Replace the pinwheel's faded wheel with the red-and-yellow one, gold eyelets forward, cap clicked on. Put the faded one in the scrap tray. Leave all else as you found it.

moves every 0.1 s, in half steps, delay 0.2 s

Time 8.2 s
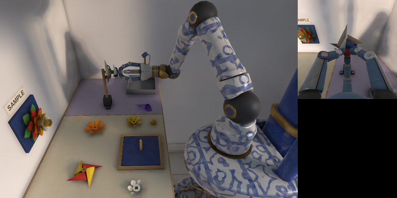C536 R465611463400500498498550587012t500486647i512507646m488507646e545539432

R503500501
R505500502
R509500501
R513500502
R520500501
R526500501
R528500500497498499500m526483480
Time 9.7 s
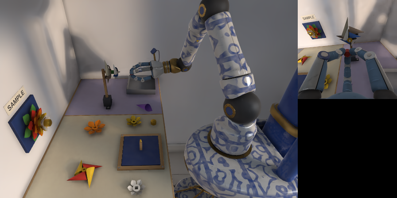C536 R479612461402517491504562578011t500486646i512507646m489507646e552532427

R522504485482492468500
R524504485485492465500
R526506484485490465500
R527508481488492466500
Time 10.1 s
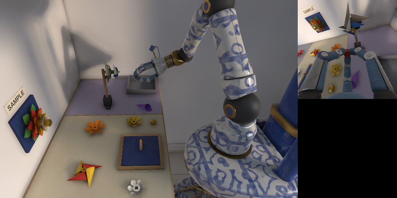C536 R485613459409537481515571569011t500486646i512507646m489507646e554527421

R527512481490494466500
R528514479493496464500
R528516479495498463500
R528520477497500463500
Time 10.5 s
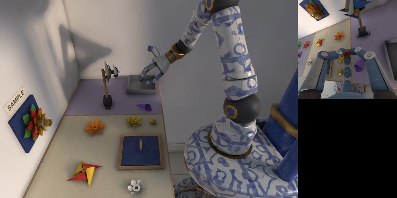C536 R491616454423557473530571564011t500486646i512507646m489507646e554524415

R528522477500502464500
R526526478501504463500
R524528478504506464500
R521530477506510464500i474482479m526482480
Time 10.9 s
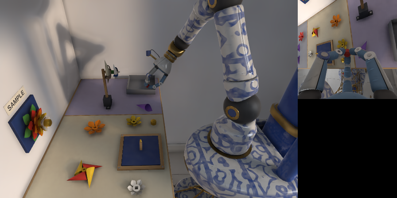C536 R498621449441576473549561562011t500486646i512507646m489507646e553521409

R521532477508512465500
R518536480509514467500
R515538482510516469500
R513540483510518469500
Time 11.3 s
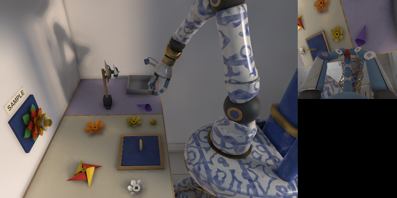C536 R503629445460590481568543560011t500486647i512507646m489507646e552518402

R511542483510520469500
R509546484510520469500
R505548485511522471500
R505550490510520475500
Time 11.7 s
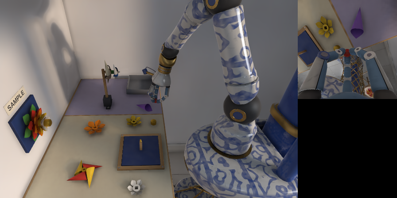C536 R507638442480598492583521551011t500486647i512507646m489507646e548519398

R504552492508518480500
R502550493505514485500
R501546496503508490500
R501538497501504496500
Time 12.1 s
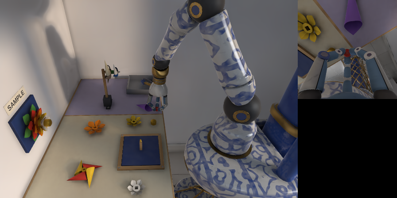C536 R508650439497600499592503539011t500486647i512507646m489507646e537523396

R502528499
R500514500
R500506500
R500504500
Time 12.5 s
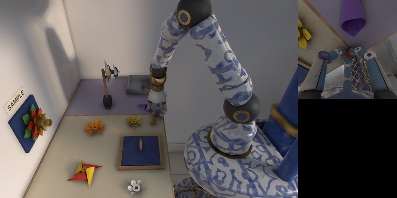C536 R508657439500600500593500536011t500486646i512507646m489507646e530528398

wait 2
Rt500513494i486490492m514490492
Rt500501500i499500500m501500500
Rt500499500i501500500m499500500
Rt500498500i501500500m499500500
Ri501500499m499500499
Rt500497500i502501500m498501500
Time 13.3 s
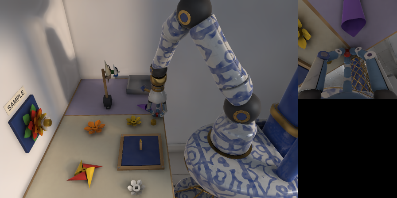C536 R508657439500600500593500537014t500485647i513508647m487508647e529528398

Rt500492500i506503500m494503500
Rt500491500i507504500m493504500
Rt500491501i508504501m493504501
Rt500493501i507503501m494503501
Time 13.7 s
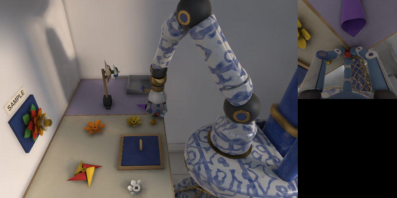C536 R508657439500600500593500537018t500483646i514509646m485509646e529528398

R499498498t500497501i503501501m498501500
R499490498t500506498i492495497m509495497
R499472503t500516494i480489490m520489490
R496452506t500523489i473485483m527484483
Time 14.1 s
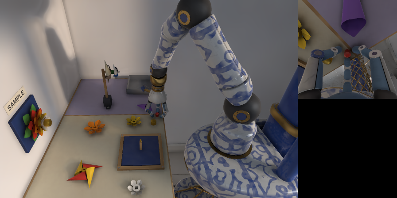C536 R508657439500600500593500537033t500475646i521512646m479512646e529528398

R493434511499498503500t500513493i483491489m516490489
R488422515498496507500t500492502i504503501m496503501
R483424519497496514500t500476506i521514507m478514507
R482432520493494522500t500472506i527518508m472518508
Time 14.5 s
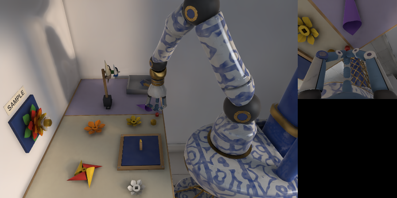C536 R507647440499600500593501537000t500491640i506502638m494502639e535524394

R480444520491490527500
R478456521491490533500i512507502
R475466520490490536500
R473468520488492536500
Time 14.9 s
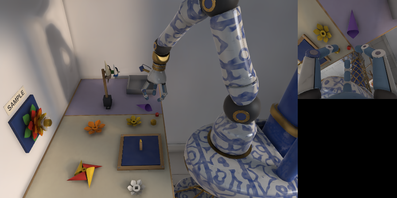C536 R503632444484599495589517542054t500463646i529517646m470517646e545519394

R472472521488494536500
R471474519490494538500
R469476520492496537500
R467478521493498539500
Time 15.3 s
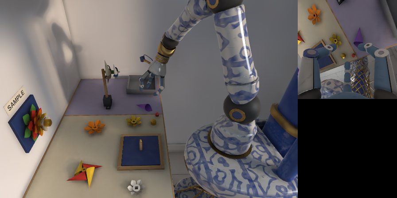C536 R496625448459590486579543544062t500461646i534519647m466520647e549519399

R467482521493500539500
R466484519495502538500
R466488519497504539500
R466490519497506539500
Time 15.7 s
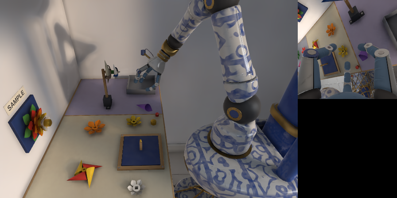C536 R489619453436574480562565543062t500461646i534519647m466520647e550521406

R468492516499506539500
R467494514501508538500
R469496514504508539500
R473496512506508538500
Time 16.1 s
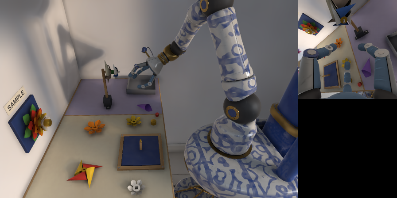C536 R481616457417553481543581541062t500461646i534519647m466520647e549525414

R474498511507510538500
R476500509509510535500
R474500505509510535500
R472500504510510533500
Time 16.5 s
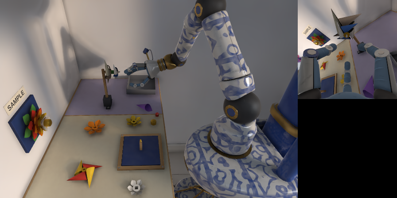C536 R474615460405528488521588542062t500461646i534519647m466520647e547531423

R470502505508508527500
R467502502505506519500
R470500500504504511500
R478500499502502506500
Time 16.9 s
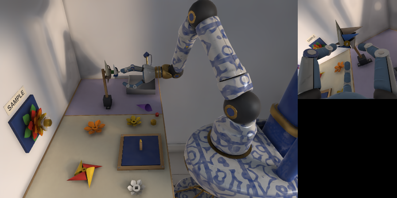C536 R468614461400506496503588547062t500461646i534519647m466520647e543538430

R485500499
hold
hold
hold
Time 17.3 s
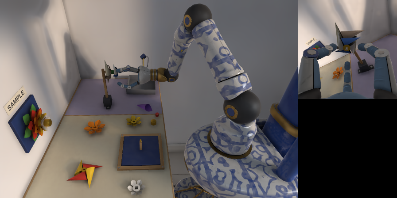C536 R462614461400500498499587548062t500461646i534519647m466520647e541541431

R497500499
R493500498500498500500
R489498498
R486498497
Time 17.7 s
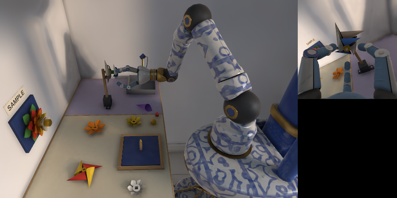C536 R462614461400500498499587548062t500461646i534519647m466520647e541541431

R488500496
R491500499
R496500501
hold
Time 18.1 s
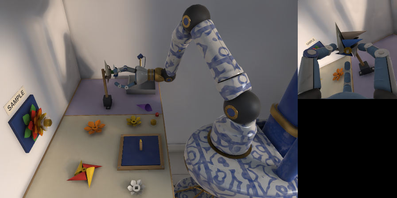C536 R459614460400500497498587548062t500461646i534519647m466520647e540542431

Rt500502500i498499500m503498500
Rt500508500i493496500m507496500
Rt500512500i490494500m510494500
Rt500502499i497498499m503498499
Rt500501499i496498499m502498499
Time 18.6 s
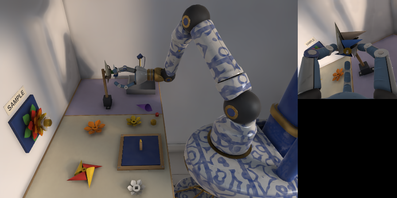C536 R459614461400500497499587548056t500464646i531518647m469518647e539542431

hold
Rt500506499i495496499m504498499
hold
hold
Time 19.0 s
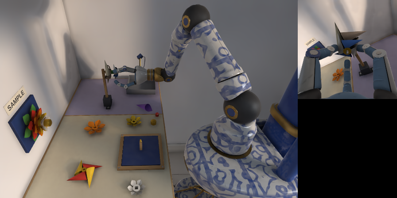C536 R459614461400500497499587548049t500466646i528517647m474515646e539542431

R502500499
R504500501t500504499
R513500500
R523498500
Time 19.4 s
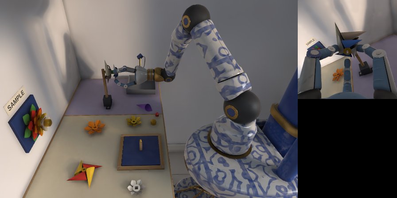C536 R459614461400500497498587548045t500467646i528517647m477513645e539542431

R534498500
R543498501
R550500503504498499500
R555500503505496496500
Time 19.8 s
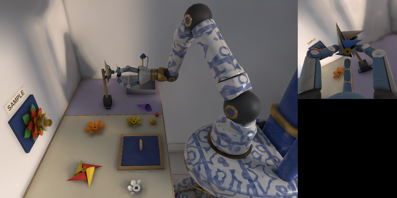C536 R464614461400500497499587548045t500468646i528517647m477513645e541541431

R551502507507494491500
R543502508512490485500i497495498
R535500508516486479500
R529502509519484476500
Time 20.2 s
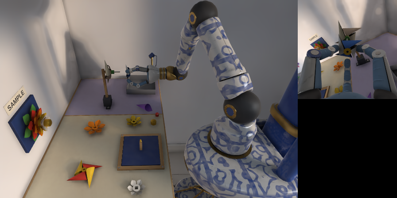C536 R475614462400504495501586552044t500468646i527517647m477513645e546538432

R524502508521484475500
R522504507520484473500
R522504507520484473500
R522504509520484473500
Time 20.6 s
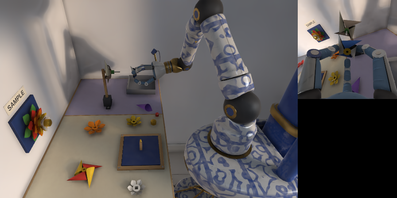C536 R482615463403522486508577563044t500468646i527516646m477513645e548534428

R523508511520484473500
R522508509520484473500
R522510509518484472500
R523512511518484472500
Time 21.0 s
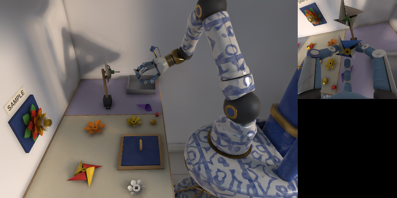C536 R487617465412543480514564576044t500468646i527516646m477513645e549530423

R523514511518484472500
R522514509518482472500
R520516508518482474500
R518520508518482474500
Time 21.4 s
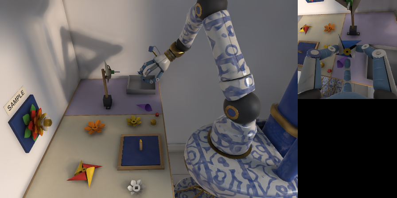C536 R493621467426563477516550585044t500468646i527516646m477513645e548529420

R520522508518482472500i498496499
R519522510518482472500
R518526508518482472500
R515528507518482472500
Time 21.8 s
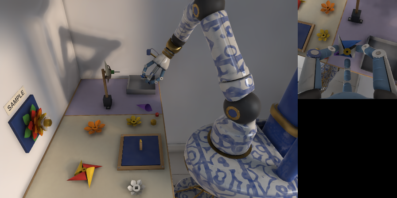C536 R498625469443579478512534593044t500468646i527516646m477513645e545529418

R513530506516482473500
R514532508516482473500
R511536507516480473500
R508540505516480475500
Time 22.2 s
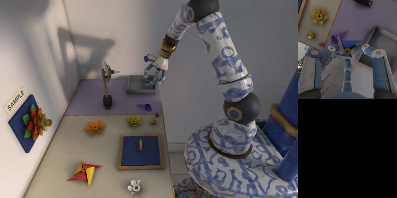C536 R502632471463591482504521598044t500468646i527516646m477513645e540530416

R508542504518480474500
R506544504518480472500
R503546503515482477500
R501548502512486481500
